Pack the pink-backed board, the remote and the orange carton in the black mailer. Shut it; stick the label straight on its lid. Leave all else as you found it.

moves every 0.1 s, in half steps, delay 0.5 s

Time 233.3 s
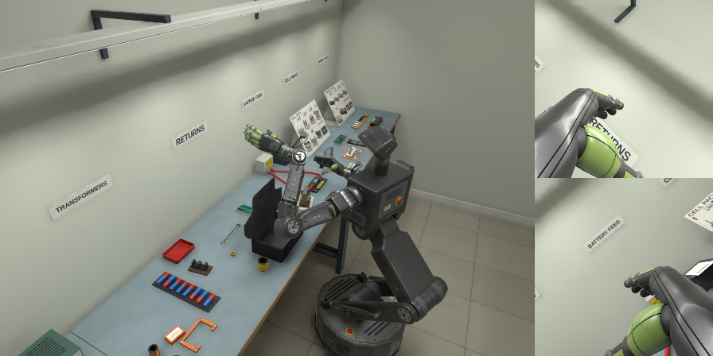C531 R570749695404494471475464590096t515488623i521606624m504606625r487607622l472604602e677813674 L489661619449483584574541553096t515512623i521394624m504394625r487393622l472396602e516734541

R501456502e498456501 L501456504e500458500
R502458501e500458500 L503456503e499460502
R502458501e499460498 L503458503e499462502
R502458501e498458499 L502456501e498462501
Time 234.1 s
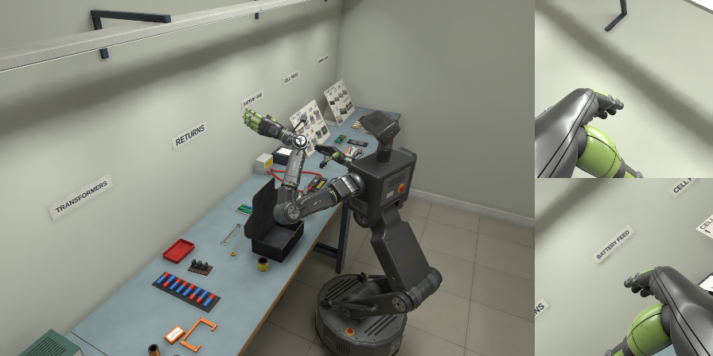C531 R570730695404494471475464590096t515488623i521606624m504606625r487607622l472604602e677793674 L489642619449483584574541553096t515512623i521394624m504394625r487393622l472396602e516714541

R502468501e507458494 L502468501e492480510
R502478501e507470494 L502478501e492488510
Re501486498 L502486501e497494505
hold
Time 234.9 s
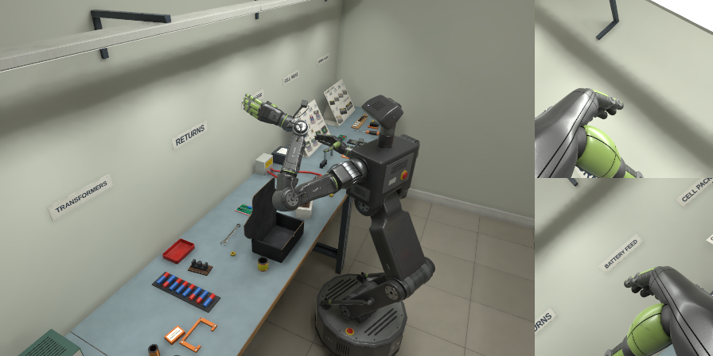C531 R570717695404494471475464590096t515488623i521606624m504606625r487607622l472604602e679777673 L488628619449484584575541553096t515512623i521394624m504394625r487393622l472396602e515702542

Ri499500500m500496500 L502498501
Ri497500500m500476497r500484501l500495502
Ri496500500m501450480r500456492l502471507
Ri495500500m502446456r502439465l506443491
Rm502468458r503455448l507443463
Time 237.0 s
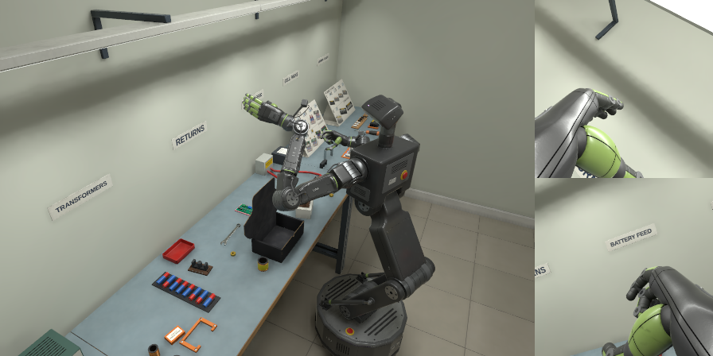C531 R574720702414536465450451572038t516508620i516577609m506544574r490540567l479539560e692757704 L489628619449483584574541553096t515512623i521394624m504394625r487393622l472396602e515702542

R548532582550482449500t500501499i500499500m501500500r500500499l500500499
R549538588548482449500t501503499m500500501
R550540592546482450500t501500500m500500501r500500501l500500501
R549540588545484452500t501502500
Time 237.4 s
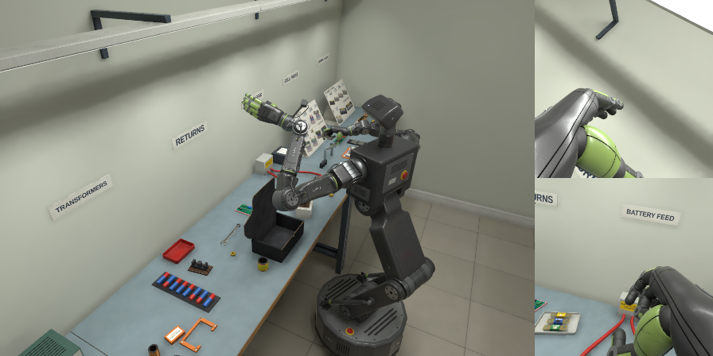C531 R581725715441577477423455546020t517522607i517569608m506544574r490540567l479539560e700725721 L488628619449483584574541553096t515512623i521394624m504394625r487393622l472396602e515702542

R547538580540486458500t500501500
R540534570534488464500
R531524552526490474500
R521516532518494483500
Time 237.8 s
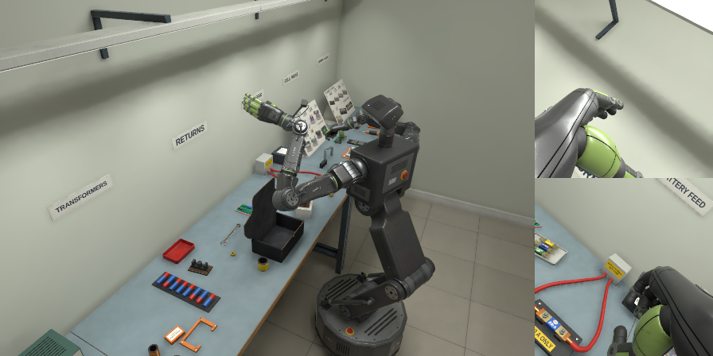C531 R594735737481598507404480519016t517524606i517568608m506543574r490540566l479539559e699714725 L488628619449483584575541553096t515512623i521394624m504394625r487393622l472396602e515702542

R512506513510498491500
R505500503
hold
hold
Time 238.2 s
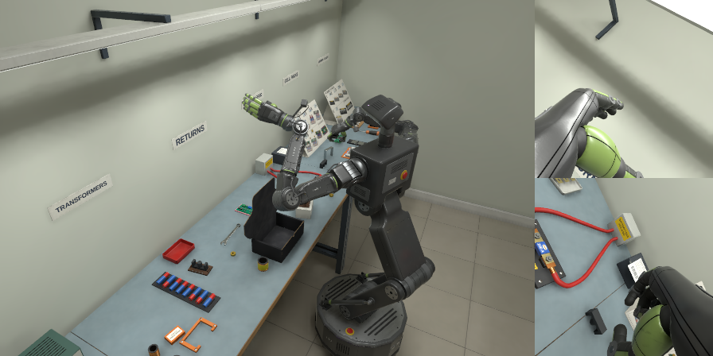C531 R603742752504596528400502508016t517525606i517568608m506543574r490540566l479539560e697713726 L488628619449484584575541553096t515512623i521394624m504394625r487393622l472396602e515702542

hold
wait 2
R503496497
hold
hold
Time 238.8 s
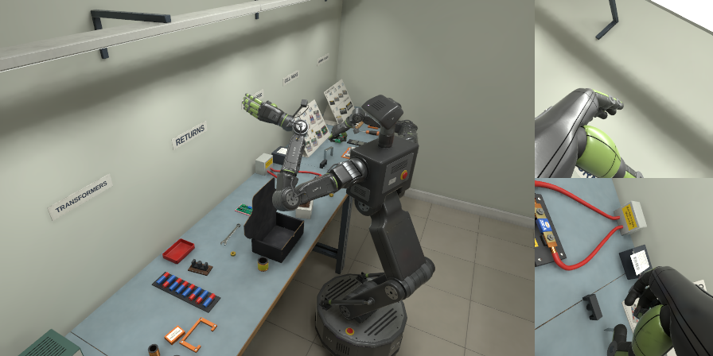C531 R605743755509594534400507507016t517525606i517568608m506543574r490540566l479539560e696713726 L488628619449483584575541553096t515512623i521394624m504394625r487393622l472396602e515702542

hold
B500500501
B500502507
B499504517
B498507528
B498510538
B498513547
B497515556
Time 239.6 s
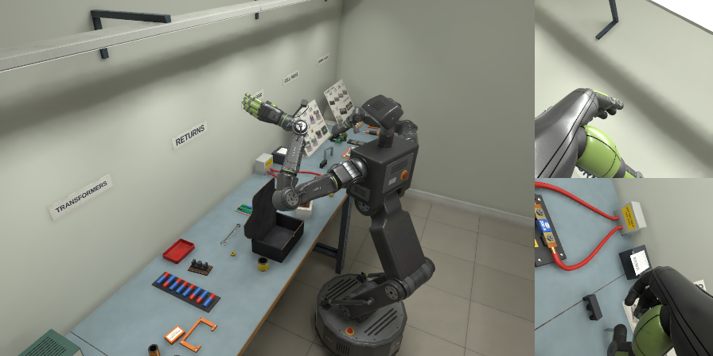C531 R605743755509594534400507507016t517525606i517568608m506543574r490540566l479539560e696713726 L488628619449483584574541553096t515512623i521394624m504394625r487393622l472396602e515702542

B496516563
B496518569
B496519574
B495520578
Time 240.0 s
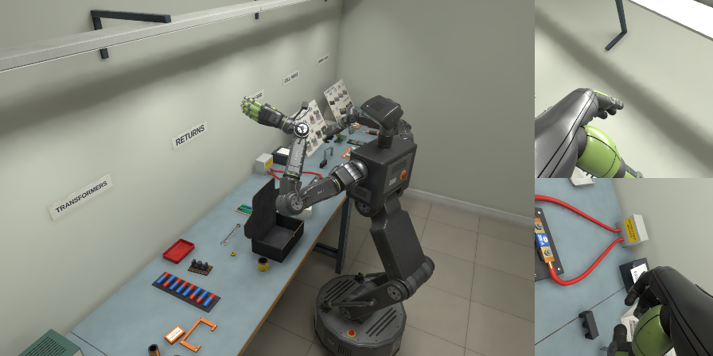C531 R589743749505594535400507497016t517525606i517568608m506543574r490540566l479539560e680713729 L487628603441483579569541560096t515512623i521394624m504394625r487393622l472396602e521702526

B495520580
B495521580
B495521579
B495520577
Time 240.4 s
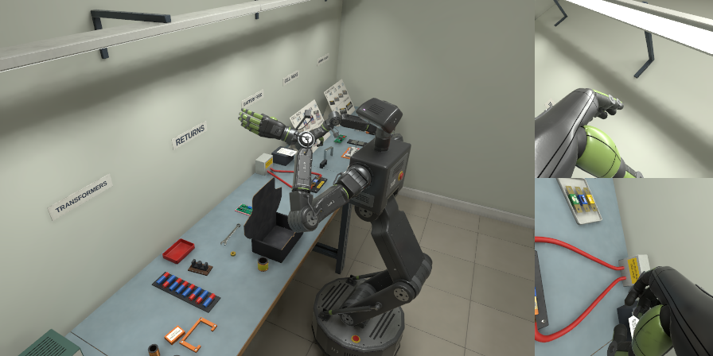C531 R559743732499594535403507478016t517525606i517568608m506543574r490540566l479539560e650713731 L486628570427483566556541572096t515512623i521394624m504394625r487393622l472396602e535702500

B495519573
B496517568
B496516562
B497514555
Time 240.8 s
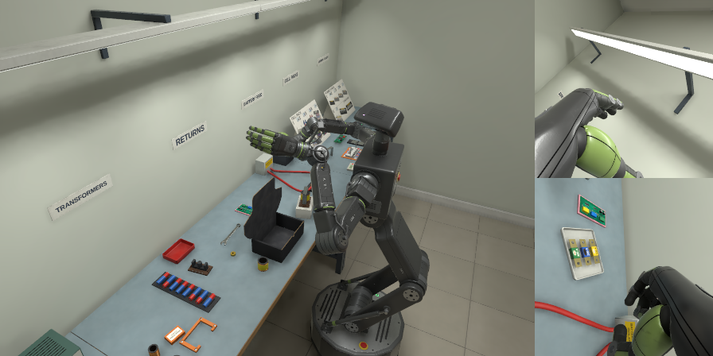C531 R527743704491594534411507456016t517525606i517568608m506543574r490540566l479539560e616713725 L494628529413483547538541583096t515512623i521394624m504394625r487393622l472396602e559702473

B498512545
B498509536
B498507526
B499504516
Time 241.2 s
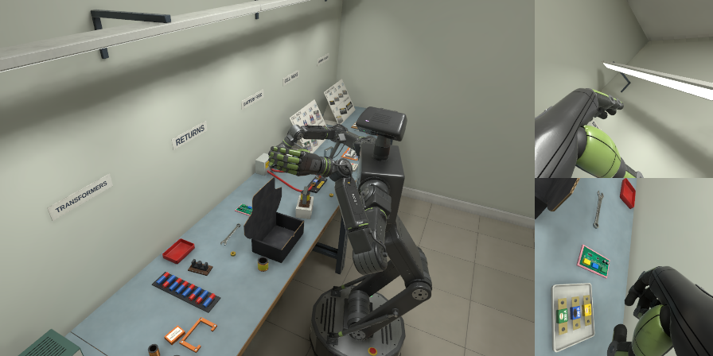C531 R507743677484594532421507440016t517525606i517568608m506543574r490540566l479539560e594713716 L508628498406483530521541589096t515512623i521394624m504394625r487393622l472396602e579702458

hold
hold
hold
hold
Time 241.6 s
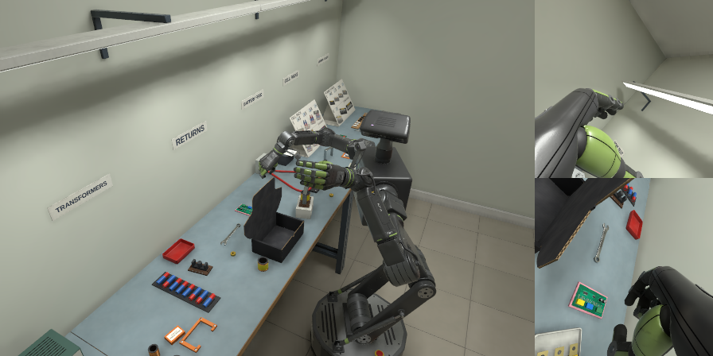C531 R494743652480594529431507428016t517525606i517568608m506543574r490540566l479539560e574713704 L523628476403484515508541591096t515512623i521394624m504394625r487393622l472396602e601702447

hold
hold
hold
hold
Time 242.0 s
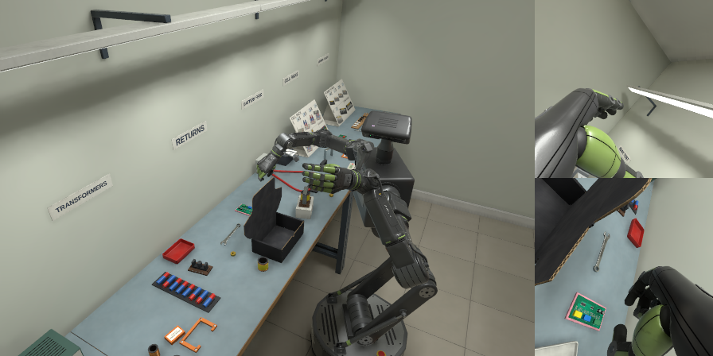C531 R493743650479594528432507427016t517525606i517568608m506543574r490540566l479539560e573713703 L525628475402483514506541591096t515512623i521394624m504394625r487393622l472396602e602702447

hold
R491522505500496500500 L497524511486508494500t500492501i500507501m500508500r500508500l500506503
R480546510500490500500 L491554521471516485500t500489501i500512501m500512500r500512500l500509505
R466572513501484502500 L483582530459522478500t500486501i500514501m500512500r500512500
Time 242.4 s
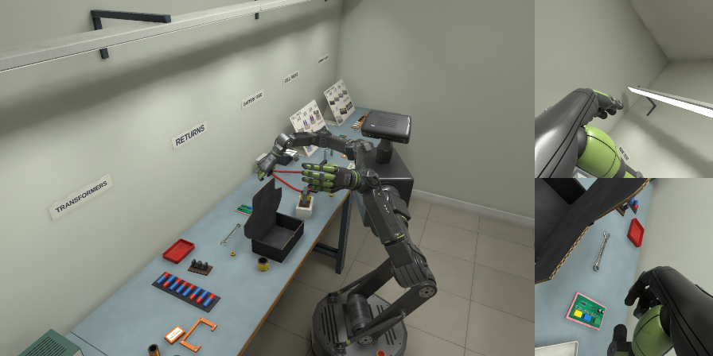C531 R493743650479594528432507427016t517525606i517568608m506543574r490540566l479539560e573713703 L525628474402483514506541591096t515512623i521394624m504394625r487393622l472396602e602702447

R459584516501482502500 L480596534452526476500t500488500i500511500m500512500r500512500l501506503e480618534
R461584517501484502500 L480606539452526478500t500494500i500502500m500502500r500506500l501506502e504604536
R467570515501486502500 L481606538455522479500t501481500i500509500m500506500r500505500l500506502e523584531
R476552511501488502500 L482606540452524478500t500494500i500502500m500502500e533560522
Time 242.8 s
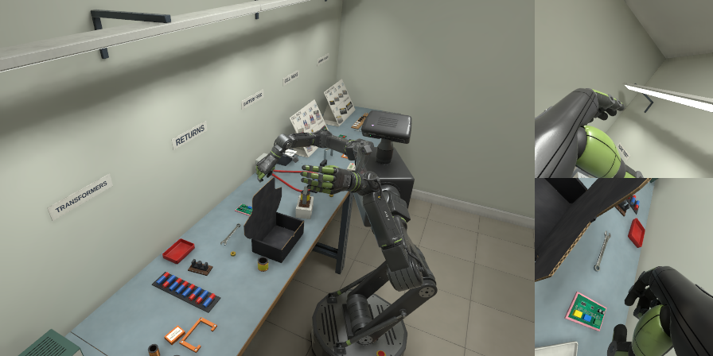C531 R492747650479594528434507426016t517525606i517568608m506543574r490540566l479539560e573714703 L525632476402488518511547588093t515507624i521400625m504399625r488398622l472399604e599706447

R486536508501492502500 L478606541449526474500t500484499i500508500m500506500e541536512
R495518504501496502500 L476606540449526474500t499508500i500498500m500501500l499496499
L476604540449526474500
L476608542452526476500
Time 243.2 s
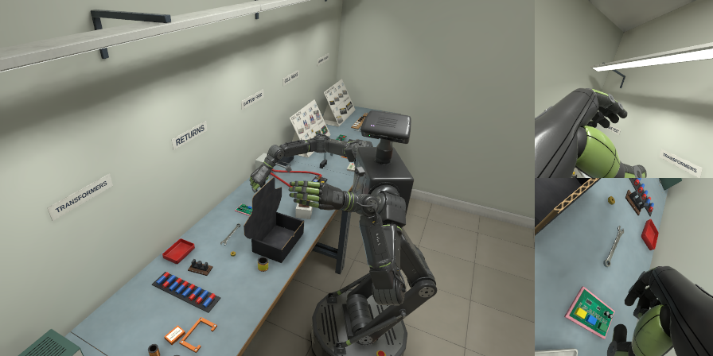C531 R482766654475593525444507417016t517525606i517568608m506543574r490540566l479539560e571721700 L519658485408517536537570561064t515491625i521412626m504410625r488411622l473412609e595736456

L477608544454524475500l500499500
R501498502 L475608544454522477500
L475608544454522477500l500501500
L475608544456524477500
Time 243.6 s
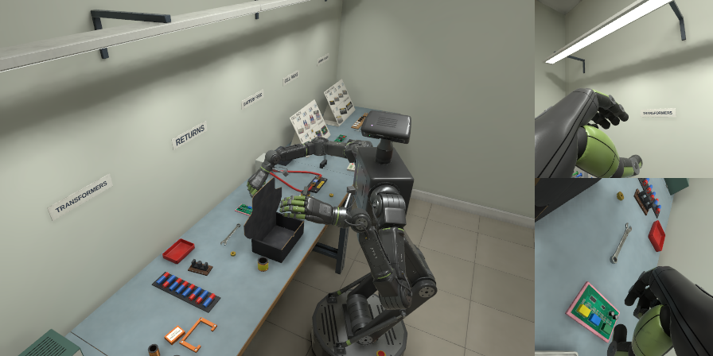C531 R480771655473593524447507415016t517525606i517568608m506543574r490540566l479539560e570723699 L514682494423548541560577523059t515489625i521415626m504414625r488413622l472411609e603741457

L477606544457522479500
L481592538462518481500
L484574533469516486500
L487568528473514487500e461462494
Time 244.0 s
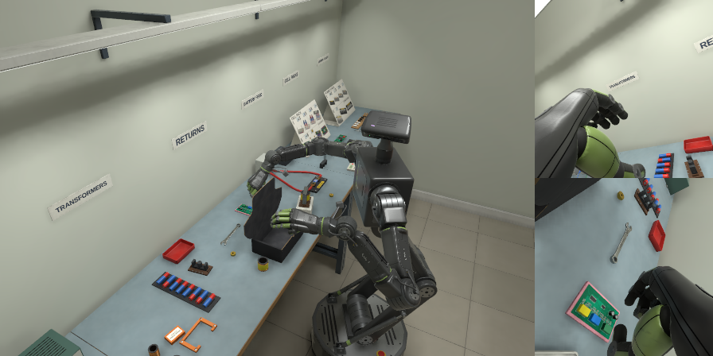C531 R480771655473593525447507415016t517525606i517568608m506543574r490540566l479539560e570723699 L510704502438570534572568491064t515492625i521414626m504414625r488413622l472410609e606739456

L485574529471514485500e445514511
L482580534469516484500e429550528
L484568533473516485500
L491550527480512489500
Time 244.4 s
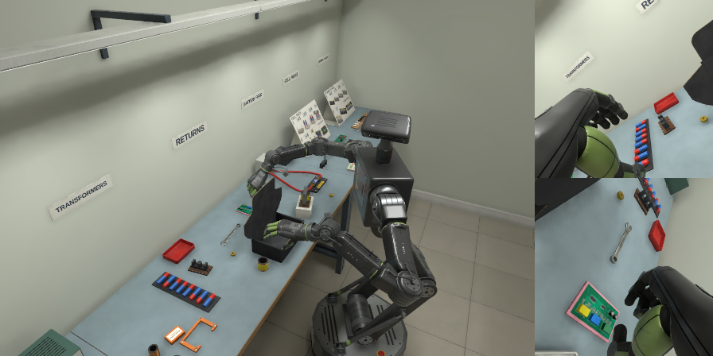C531 R480771655473593525447507415016t517525606i517568608m506543574r490540566l479539560e570723699 L505726510454587519578549461064t515493625i521414626m504414625r488413622l472411609e604726450

L498526515488506495500
hold
hold
hold
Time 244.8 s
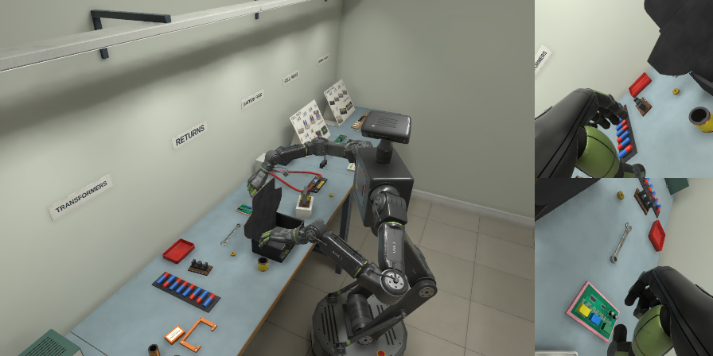C531 R480771655473593525447507415016t517525606i517568608m506543574r490540566l479539560e570723699 L501744517467594502577528442064t515493625i521414626m504414625r488413622l472411609e590729454

hold
L500500500
R498506499
R488528495500498500500
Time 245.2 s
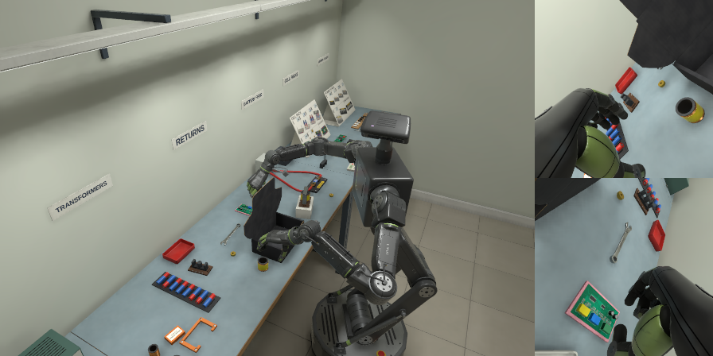C531 R480771655473593525447507415016t517525606i517568608m506543574r490540566l479539560e570723699 L501748518469595498575523439064t515493625i521414626m504414625r488413622l472411609e587731456

R480552495500496500500
R474566497500494500500
R473568501
R479560506
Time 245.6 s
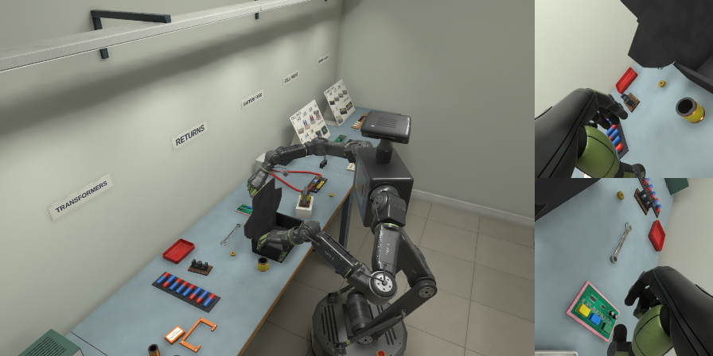C531 R479771655473593525447507415016t517525606i517568608m506543574r490540566l479539560e570723698 L501748518469595498576523439064t515493625i521414626m504414625r488413622l472411609e587731456

R486548510
R492536510
R494530508
R494528508
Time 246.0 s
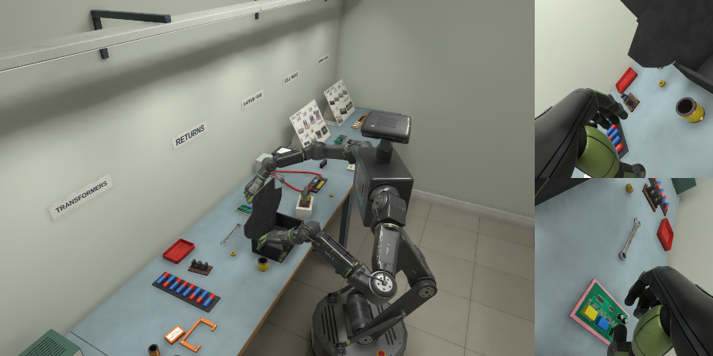C531 R474785654473593524450507414016t517525606i517568608m506543574r490540566l479539560e566729693 L501748518469595498576523439064t515493625i521414626m504414625r488413622l472411609e587731456

R493520506
R499512502
Ri500502501
Ri499503502
